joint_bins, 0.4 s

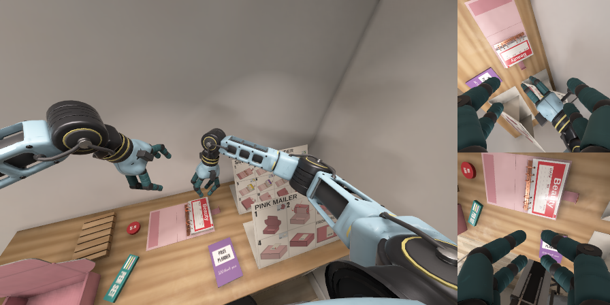R joints 61 25 -65 82 -100 90 -45, 487 -49 1066, -15 29 -94, 8 -95 -31, 17, tips 18 -17 131, 19 17 131, -19 17 131, -19 -16 131. L joints 99 45 -85 114 -91 76 45, 476 72 1242, 29 -28 -91, 84 -38 38, 81, tips 18 49 131, 19 -49 131, -19 -49 131, -19 48 131. Torso joints 878. Base. Camera 132 -28 1584, 69 -24 -68, -33 -94 0

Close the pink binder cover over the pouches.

131 102 99 75 103 125 111 39 128 128 128 128 128 128 128 128 128 128 128 128 83 133 127 90 150 93 35 185 128 128 128 128 128 128 128 128 128 128 128 128 128 128 128 128
